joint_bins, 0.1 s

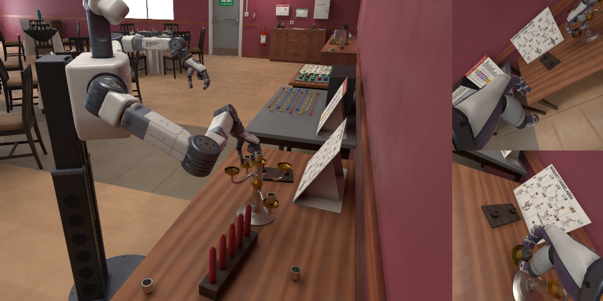R joints 61 30 -75 104 34 -77 60, 571 -58 178, 0 -1 -100, 98 19 0, 31, tips 15 23 124, 24 69 125, 6 69 124, -10 42 56, -22 42 51. L joints 39 104 -33 120 106 -54 -4, 429 400 373, 0 0 -100, -91 42 0, 55, tips 15 -12 125, 24 -82 125, 6 -82 126, -10 -40 66, -21 -39 59. Torso joints 720. Base. Camera 223 -1291 769, 19 90 -40, 98 -20 2

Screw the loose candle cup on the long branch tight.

134 134 123 122 155 150 84 89 128 128 128 128 128 128 128 129 129 128 128 130 129 126 130 128 128 128 128 128 128 128 147 128 128 128 128 128 128 128 128 128 128 128 128 128 128 128 128 128 128 128
